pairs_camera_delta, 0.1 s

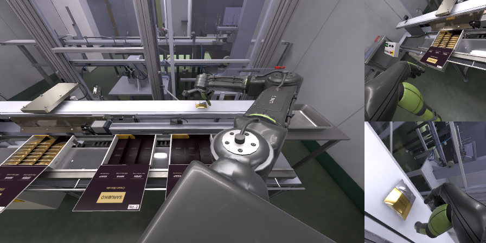R 168 -131 770, 45 61 65, 0 -73 69, 29, tips 15 16 124, 15 78 126, 6 43 74, -10 40 66, -22 39 60. L -497 221 148, 0 71 71, 83 40 -40, 96, tips 15 12 123, 21 -106 124, 4 -106 125, -13 -107 122, -28 -104 102. Base. Head -56 45. Camera 621, 0 -71 -71

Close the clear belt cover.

R: position x=-2 y=-23 z=-15 rotation rx=+4.9 ry=+7.8 rz=-5.6 grip=+16 thumb thumb_x=+0 thumb_y=-11 thumb_z=+0 index index_x=+0 index_y=+10 index_z=+0 middle middle_x=+0 middle_y=+0 middle_z=+0 ring ring_x=+0 ring_y=+0 ring_z=+0 little little_x=+1 little_y=+0 little_z=+0 | L: position x=+0 y=+0 z=+0 rotation rx=+0.0 ry=+0.0 rz=+0.0 | base forward=+0 left=+0 turn_left=+0.0 | head pan=+0.2 tilt=+0.0
